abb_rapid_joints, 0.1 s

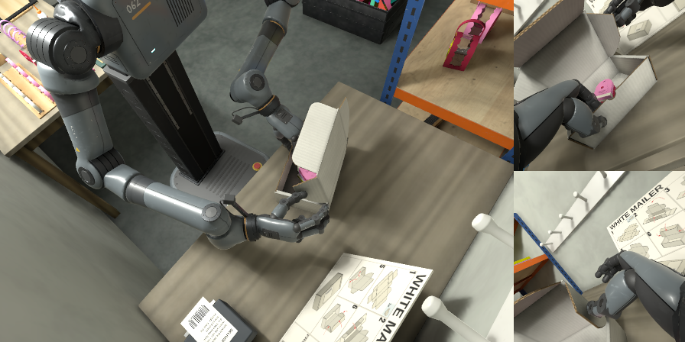R joints 2 28 -7 95 112 -29 -8, 601 -155 156, 27 95 -15, 95 -23 21, 49, tips 17 15 123, 27 80 125, 6 80 124, -13 40 67. L joints 27 36 -78 113 -14 -76 89, 448 3 55, 17 -3 -99, -99 4 -17, 0, tips 18 -40 122, 24 -55 124, 6 -50 123, -14 -43 56. Torso joints 687. Base. Camera 741 -409 869, -37 32 -87, 82 55 -15
T_ROB_R: MoveAbsJ [2.2,27.9,-7.1,95.2,112.4,-29.2,-8.3], vmax, fine, tool0;
T_ROB_R: g_MoveTo 49.2;
T_ROB_R: Set_thumb [16.7,14.6,123.2];
T_ROB_R: Set_index [26.6,80.2,125.1];
T_ROB_R: Set_middle [5.6,80.4,124.4];
T_ROB_R: Set_ring [-13.1,40.3,66.5];
T_ROB_L: MoveAbsJ [26.6,36.1,-77.6,113.5,-14.1,-76.1,89.2], vmax, fine, tool0;
T_ROB_L: g_MoveTo 0.0;
T_ROB_L: Set_thumb [18.1,-40.1,122.0];
T_ROB_L: Set_index [24.2,-55.1,124.4];
T_ROB_L: Set_middle [5.6,-50.0,123.2];
T_ROB_L: Set_ring [-13.6,-43.3,56.0];
Set_torso [686.9];
Set_base [0.0,0.0,0.0];

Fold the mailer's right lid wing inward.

T_ROB_R: MoveAbsJ [3.1,28.6,-8.0,94.8,111.7,-29.6,-7.9], vmax, fine, tool0;
T_ROB_R: g_MoveTo 53.9;
T_ROB_R: Set_thumb [17.6,10.5,123.7];
T_ROB_R: Set_index [27.0,81.0,125.9];
T_ROB_R: Set_middle [5.6,80.7,125.1];
T_ROB_R: Set_ring [-13.2,40.3,66.6];
T_ROB_L: MoveAbsJ [26.4,35.8,-78.0,111.7,-13.9,-75.1,89.6], vmax, fine, tool0;
T_ROB_L: Set_thumb [21.7,-69.3,107.3];
T_ROB_L: Set_index [23.2,-38.4,117.0];
T_ROB_L: Set_middle [5.6,-35.4,114.7];
T_ROB_L: Set_ring [-13.5,-43.3,55.9];
